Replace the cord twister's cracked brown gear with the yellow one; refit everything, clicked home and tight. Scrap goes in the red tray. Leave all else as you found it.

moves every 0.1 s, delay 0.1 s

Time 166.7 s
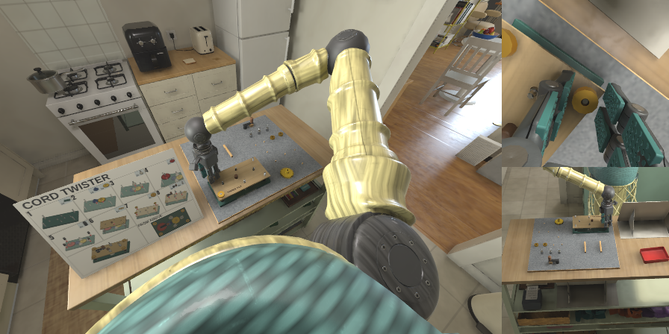C550 R457650371499600500431500572036e566546394 E464550

R500500499500550500500e501501500
R499499499500550500500
R500500500500549499500e499500500
R500500500500549499500
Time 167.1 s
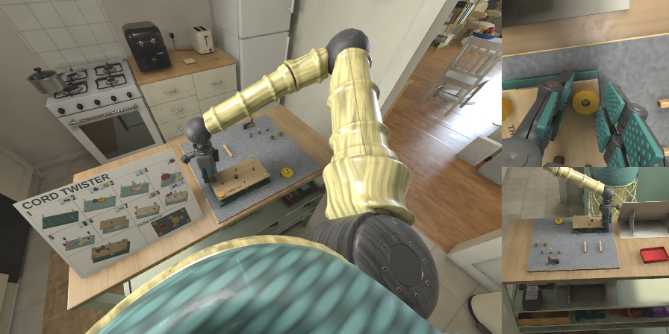C550 R457650371499600500500500600036e566546394 E464550

R499500500500550500500e500500500
R499499499500550500500
R500500499500550500500e501500500
R500499499500549500500
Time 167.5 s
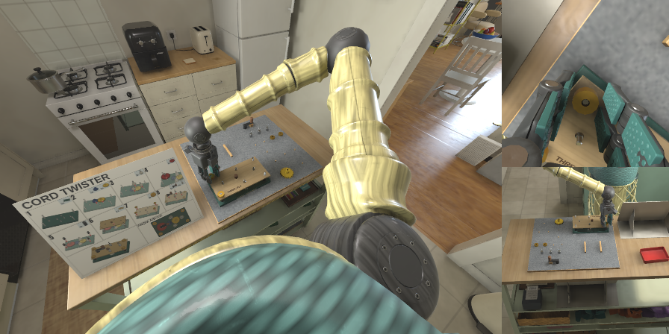C550 R457650371499600500569501573036e566545394 E464550

R500500500500549500500e501500500
R500500500500550500500
R500500499500550500500e500501500
R499499499500550500500
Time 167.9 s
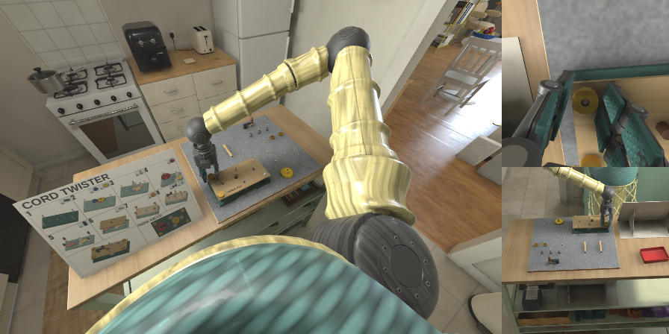C550 R457650371499600500600501505036e566545394 E464550

R500500500500549500500e499500500
R500500500500549500500e500501500
R500500500500536500500
R500499500500516500500
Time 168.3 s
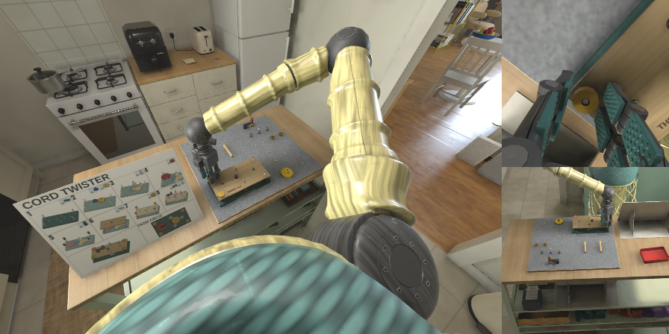C550 R457650371499600500578501437036e566545394 E464550

hold
hold
R499500499500499500464
hold
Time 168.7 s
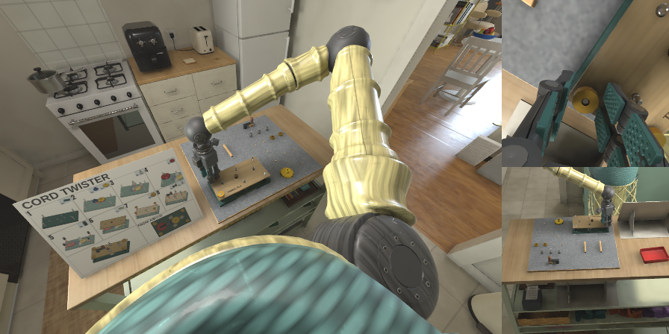C550 R457650371499600500573501432036e566544394 E464550

hold
R500500500
R500500500500496500500
R500500500500477500500e500502500
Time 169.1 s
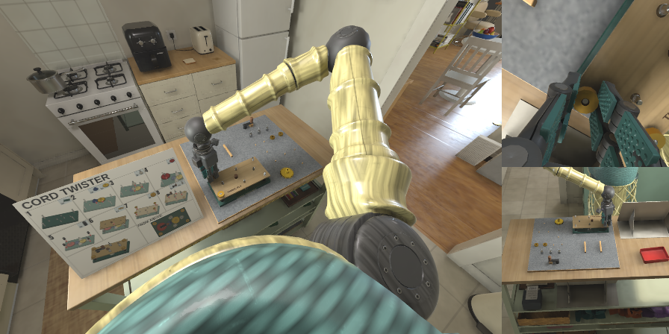C550 R457650371499600500574501433023e566544394 E464550

R499500500500459500500e501504501
R499500500500452500500
R499500500500451500500e499500500
R499500500501450500500e500502500
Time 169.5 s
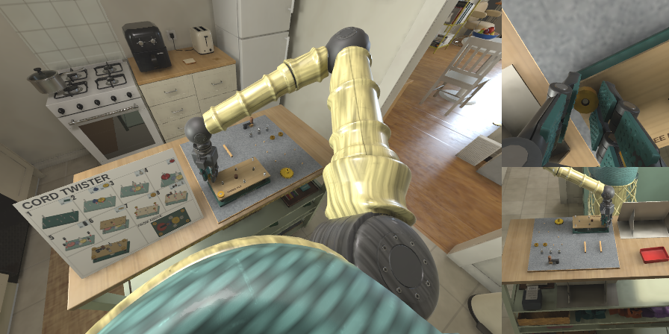C550 R457650371499600500599501487023e566545394 E464550

R499500500500450500500
R499500500500451500500e499500500
R499500499500451500500e501503501
R499500499500450500500
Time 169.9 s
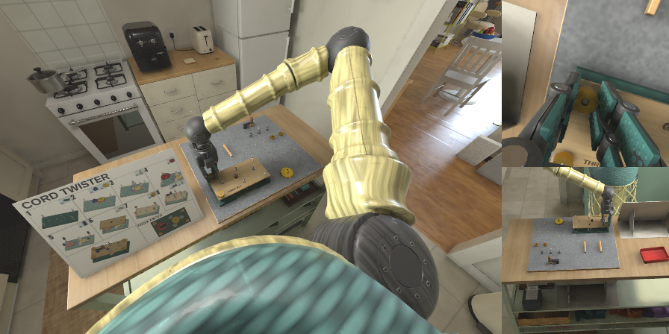C550 R457649371499600500581501558023e566545394 E464550

R499500499500450500500e502501501
R499500499500450500500
R499500499500451500500e500500500
R499500499500451500500
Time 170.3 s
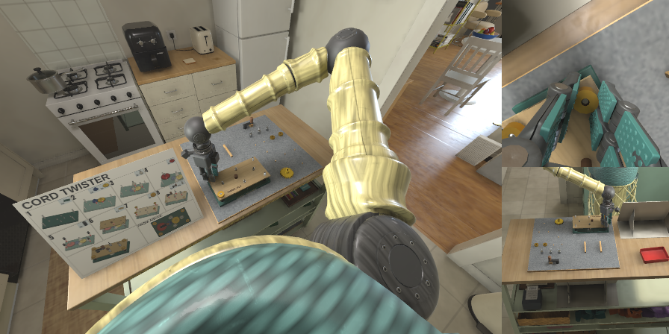C550 R457650371499600500518500598023e566546394 E464550

R499500499500450500500e502503501
R499500499500450500500
R499500499499450500500e502502501
R499500499500450500500
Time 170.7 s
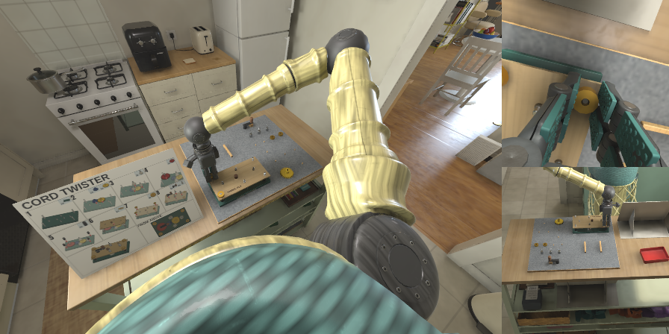C550 R457650371500600500446500584023e566546394 E464550

R500500499500451500500e501501500
R500500499499451500500
R500500499499450500500e501502500
R499500499500450500500
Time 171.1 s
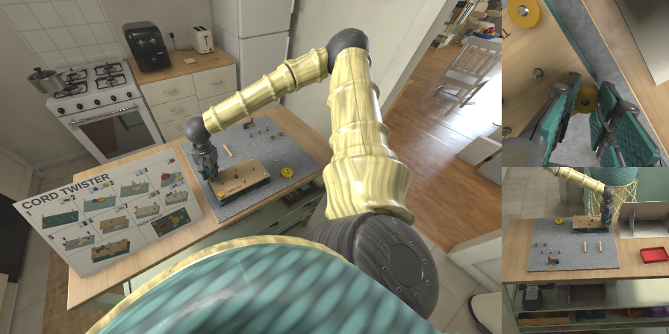C550 R457649371500600500403500523023e566546394 E464550

R499500499500451500500e502502501
R499500499499451500500
R500500499499451500500e501502500
R500500499500450500500
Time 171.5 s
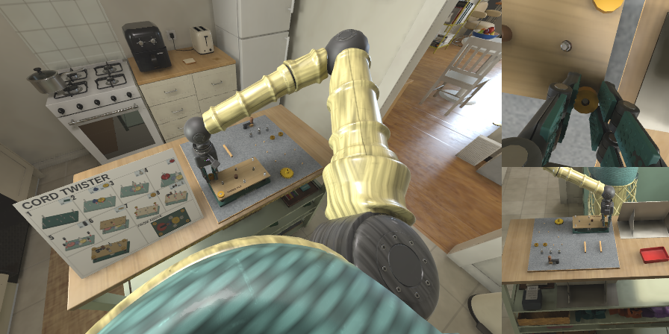C550 R457650371500600500413500450023e566546394 E464550

R500500499500450500500e501502500
R500500500500450500500
R500499500500462500500e501502500
R499497500500483500500
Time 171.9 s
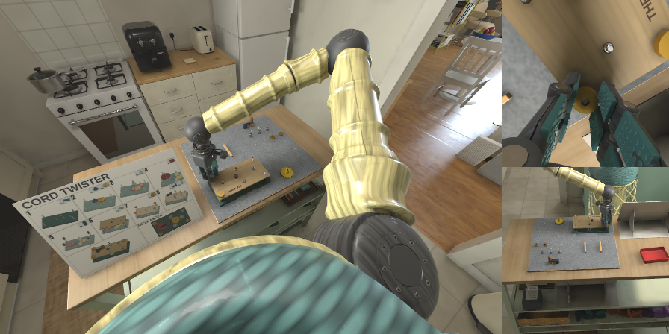C550 R457649371499600501470500405023e566546394 E464550

R499497500500496500500
R500498500
hold
hold
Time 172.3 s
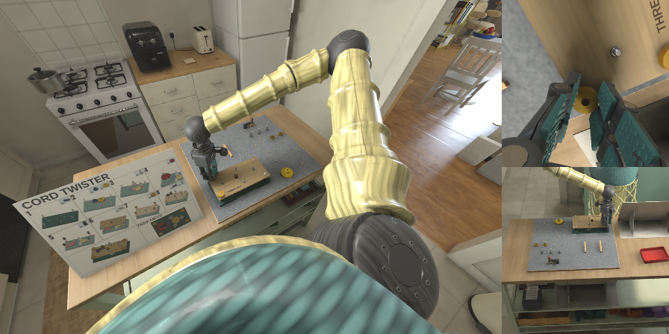C550 R457649371499600500478500403023e567547394 E464550

R500489499
R501479501500502500500
R509477510500511500500
R518481521500521500500e529497492
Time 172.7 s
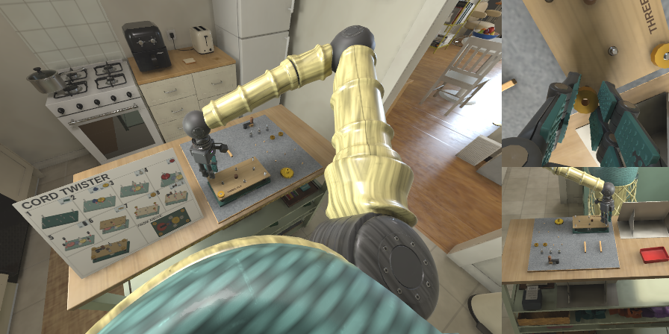C550 R458643371499600501474500403023e568544393 E464550

R527489532499530500500e537505491
R532498538499536499500e539510491
R533504540500538499500
R533506539501538499500
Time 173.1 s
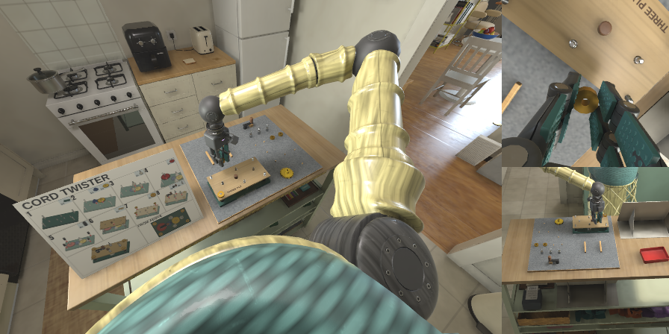C550 R470640386499600499433499426023e583546389 E464550

R533507539501538499500
R533508539501538499500e531512489
R533508540501538500500e528514489
R533508540501538500500e523513490
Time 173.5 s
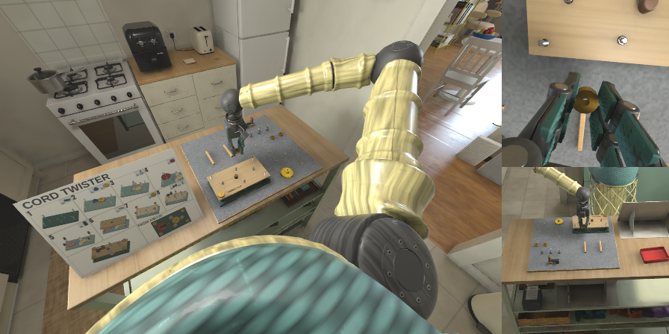C550 R485643403499600500403499476023e598550384 E464550

R533507539500538499500
R533508538500538499500
R533508539501538499500
R533508540501538499500e514509493
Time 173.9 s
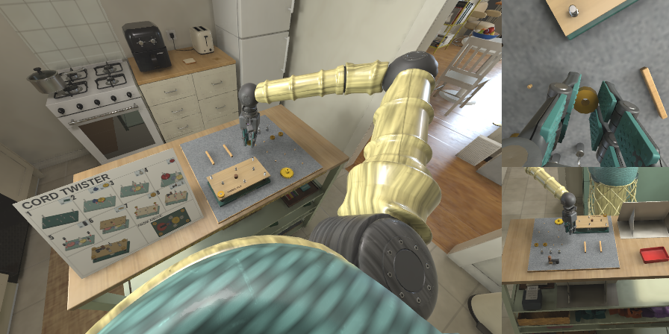C550 R500646421499600499406499534023e608555379 E464550

R533508539501538499500e512510494
R531508537501536499500
R525506530501529500500
R518503522501522500500
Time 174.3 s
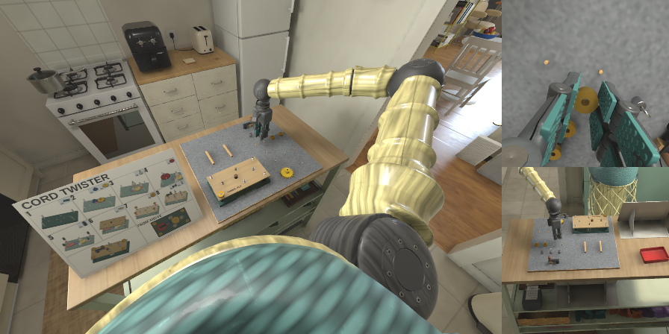C550 R515650438499600500438500579023e612558376 E464550

R509501511501512499500
R502500503
hold
hold
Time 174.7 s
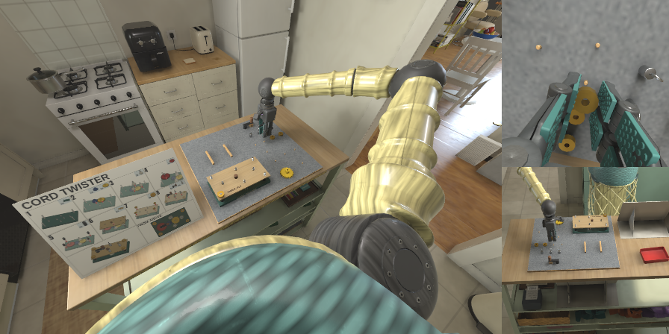C550 R518651442499600500451500587023e613558376 E464550

hold
hold
R499507499
R499516499
R499520499
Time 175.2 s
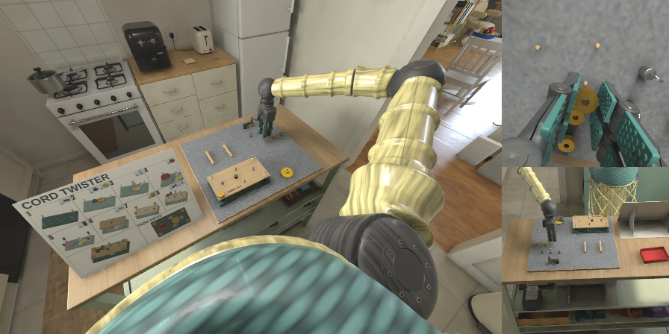C550 R518652442500600500450500587023e613559376 E464550

R500519499
R500515499
R500510499
R499508499e500507501
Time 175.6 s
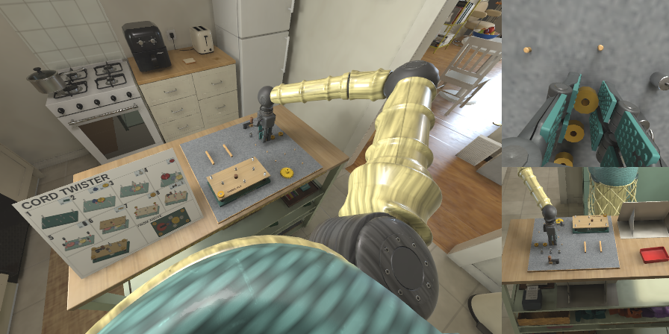C550 R518660442500600500450500587023e611560377 E464550

R499507499e501505500
R500504500
hold
hold
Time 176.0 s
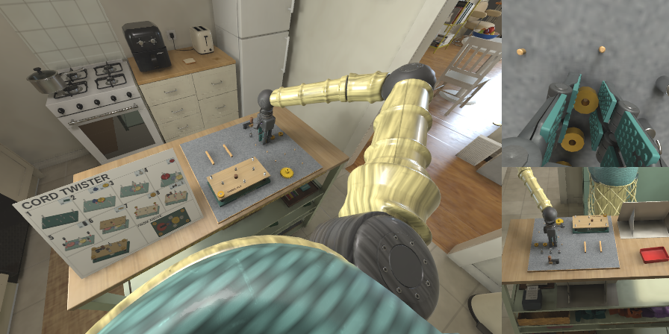C550 R518663442499600500450499587023e611561378 E464550

R500501499500500500516
hold
hold
R499499500
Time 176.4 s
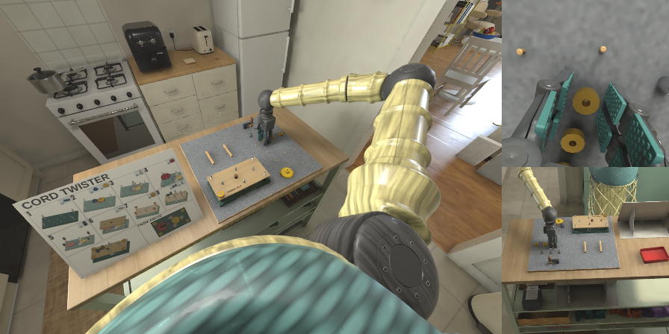C550 R518664442499600500450499587039e611561378 E464550

hold
hold
hold
R500489499
R499478497500502500500
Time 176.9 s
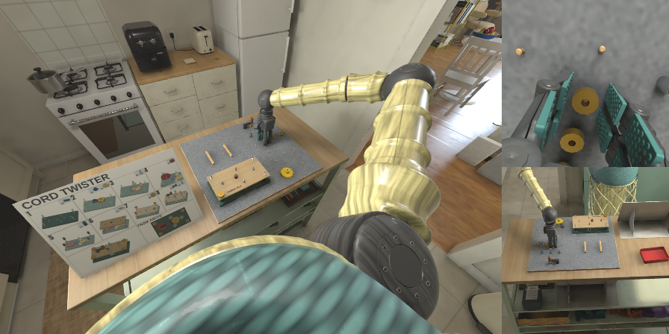C550 R518663442499600500450500587039e611561378 E464550

R494473488500508500500
R488474477500515500503
R482478466500523500500
R478482458499529500500e504498497
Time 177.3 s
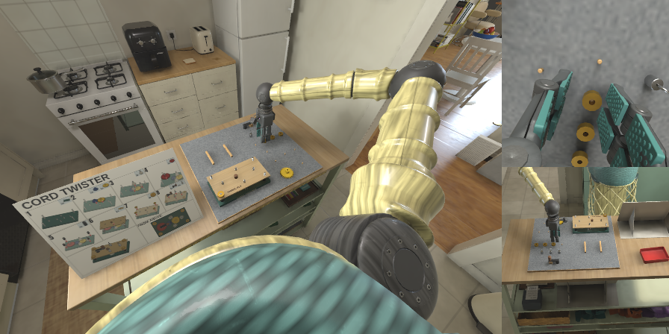C550 R515652435499600501466499594042e614559376 E464550

R476484454499532500500
R476486454499533499500
R475488454499532499500
R475490453500532500500
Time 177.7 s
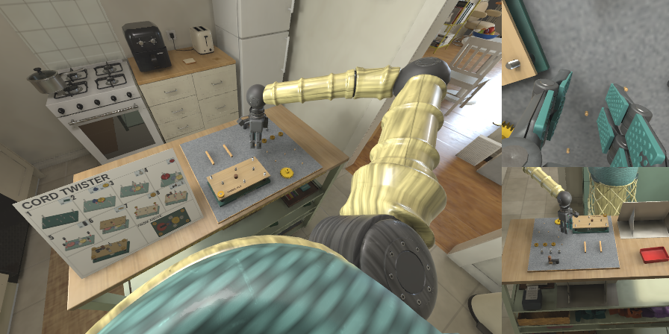C550 R504646416499600500514500599042e614557375 E464550

R475494452500533500500e489494506
R475496452499534500500e486494508
R475498452499534501500e482493509
R474498452499533501500e479490510
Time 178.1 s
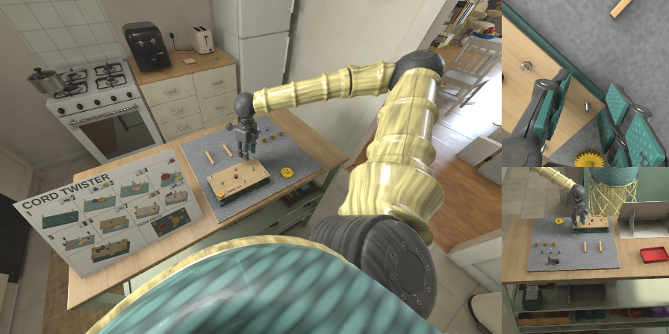C550 R493643395499600501560500580042e609553378 E464550

R475498451499533500500e475489512
R475499452499533500500e471489513
R475499452499533500500e468487513
R475499452499534500500e463486513
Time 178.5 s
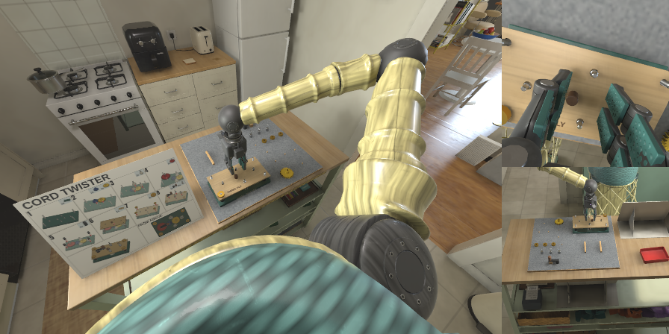C550 R482643374499600501591500540042e599549383 E464550

R475498453500534501500e461488513
R475498454500532501500e459489513
R480499461499526500500e462490510
R485500472499519500500e472495507
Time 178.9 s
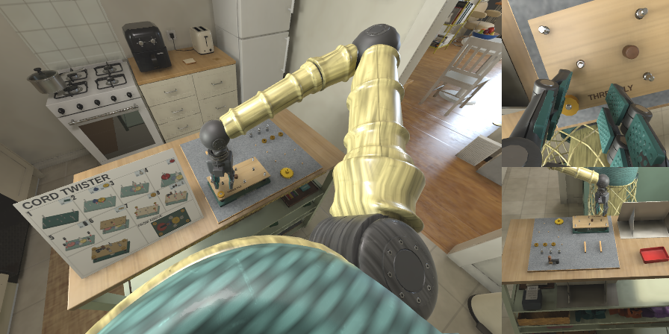C550 R472642354499600501600501492042e581542389 E464550

R492500485499510501500e486498503
R498500496499503501500e496500500
Re501500499
hold
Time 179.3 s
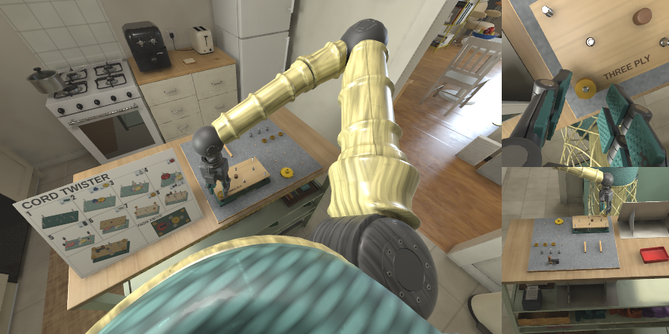C550 R469642349499600500598501479042e573540391 E464550

R499501499
R499510499
R500518500
R500520500e496512505
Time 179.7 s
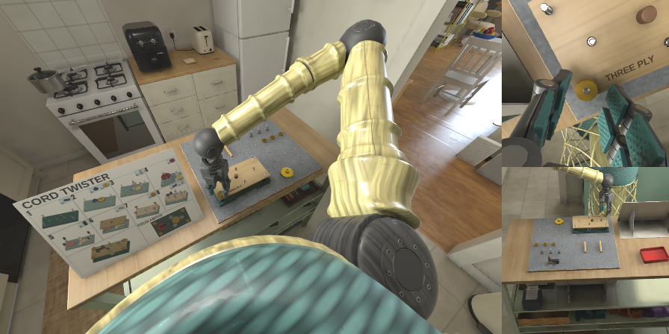C549 R469645349499600500598501479042e573541391 E464550

R500516500
R500508500
R500502499
hold
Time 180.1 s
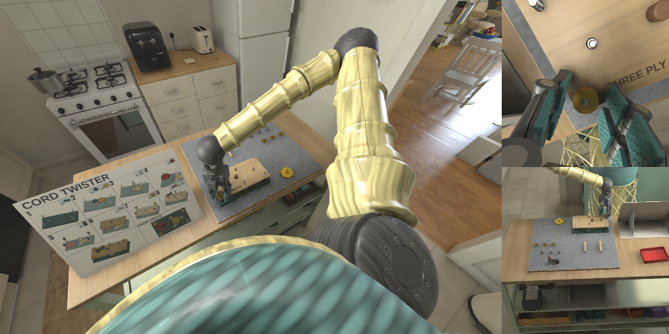C550 R469651349499600500598501479042e571545393 E464550

R500500500500500500460
R500500500500500500460
R500499500500500500460
R499499499500500500470
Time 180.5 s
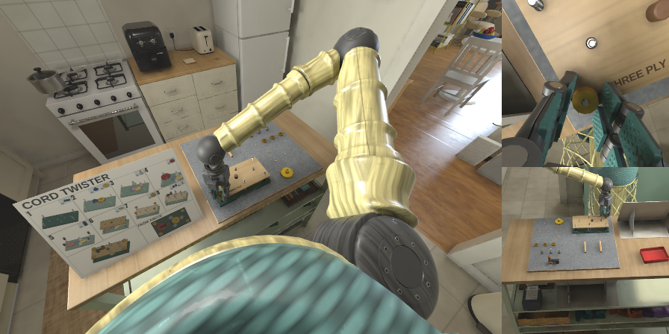C550 R469651349499600500598501479023e571545393 E464550

hold
hold
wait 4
R499499499500478500500
R499499499500457500500e500497500
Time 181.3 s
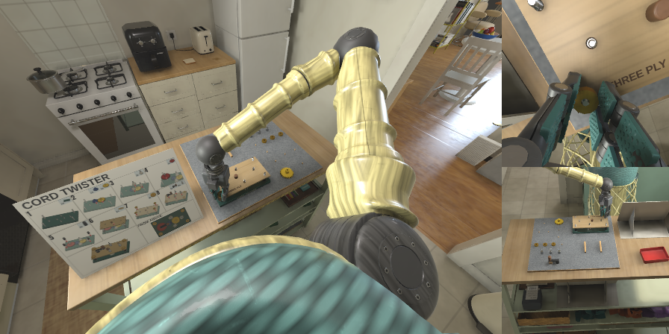C550 R469651349499600500598501479023e571545393 E464550

R499499499500450500500
R499499499500449500500e499497500
R499499499500449500500
R499499499500449500500e499497500
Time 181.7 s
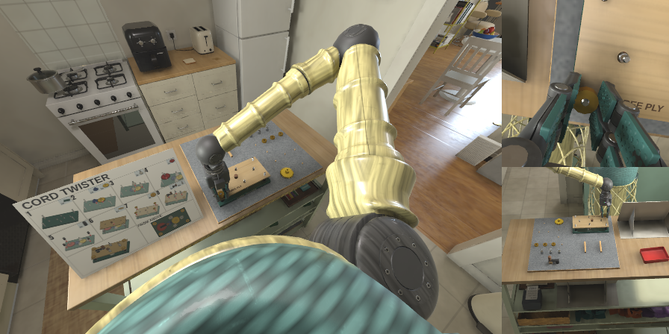C550 R469651349499600500588501548023e571543392 E464550

R499499499500449500500
R499499499500449500500e500497500
R499499499500449500500
R499499499500450500500e499497500
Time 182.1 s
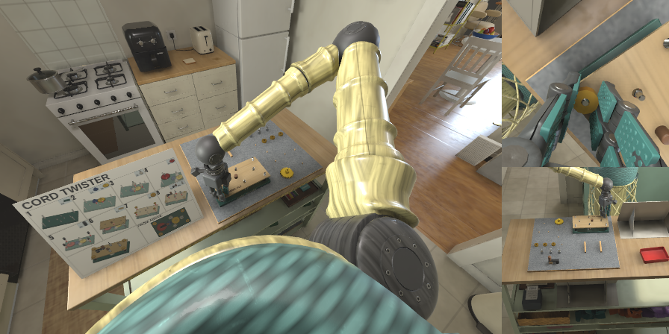C550 R469651349499600500529501596023e570542392 E464550

R499499499500450500500
R499499499500449500500e499497500
R499499499500449500500
R499499499500449500500e500498500
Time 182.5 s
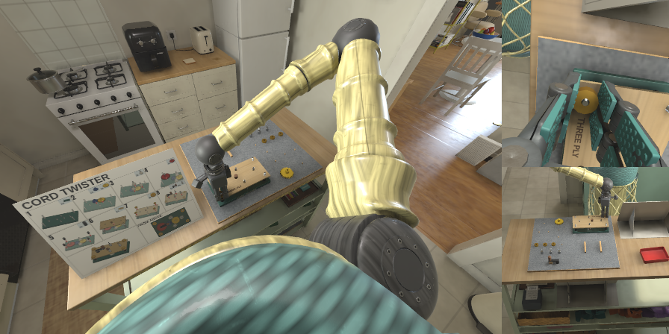C550 R469651349500600500454500589023e569540392 E464550

R499499499500449500500
R499499499500449500500e500497500
R499499499500450500500
R499499499500450500500e500497500
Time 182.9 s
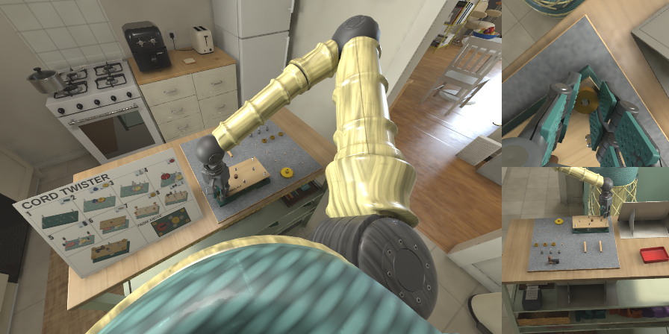C550 R469651349500600500405500530023e568539392 E464550

R499499499500449500500
R499499499500449500500e498497499
R499499499500449500500
R499499499500449500500e500498500
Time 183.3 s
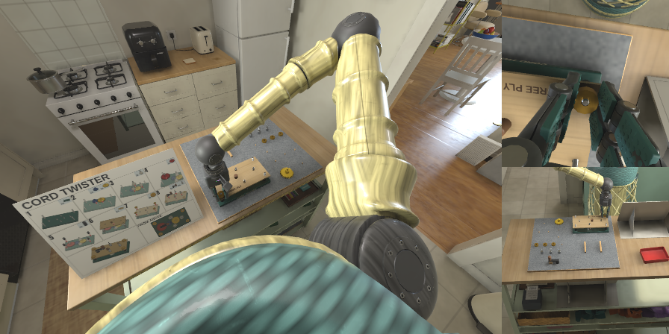C550 R469651349499600500410500455023e567537391 E464550

R499499499500450500500
R499499499500450500500e498498499
R499499499500451500500
R499499499500467500500e500500500
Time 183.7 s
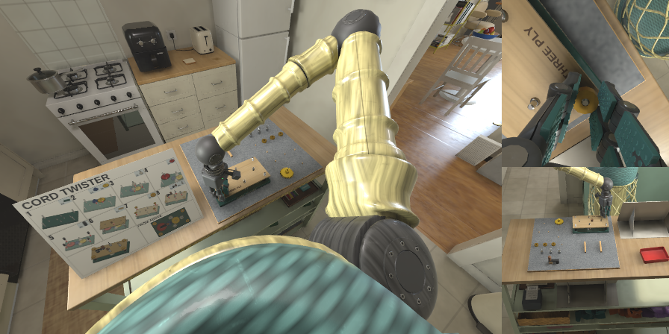C550 R469651349499600500467500405023e567536391 E464550

R499499499500487500513
hold
hold
R500500500
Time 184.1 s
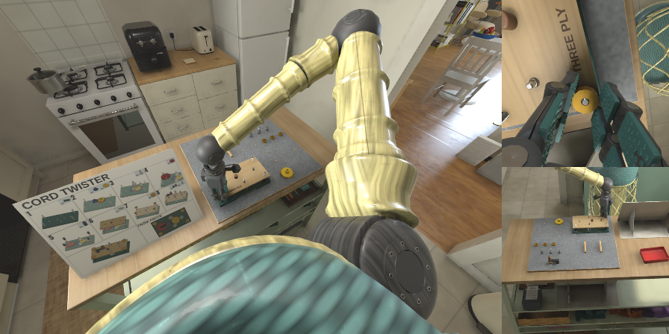C550 R469651349499600500497500400036e567536391 E464550

R500500500500502500500
R500500500500517500500
R500500500500537500500e501502500
R500500499500547500500
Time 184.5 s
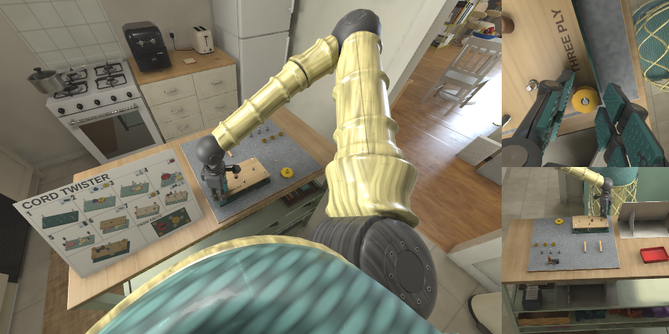C550 R469651349499600500486500401036e567536391 E464550

R500500499500550500500e501504501
R500499500500550500500
R500500500500550500500e502504501
R500500500500549500500
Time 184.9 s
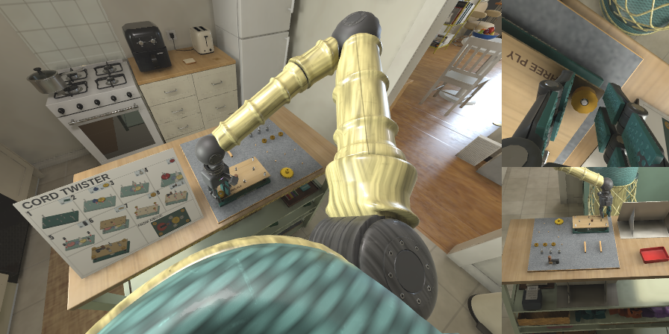C550 R469651349499600500423499436036e567537391 E464550

R500500500500549500500e501504500
R499500499500549500500e501505501
R499500499500550500500
R500500500500549500500e500503500
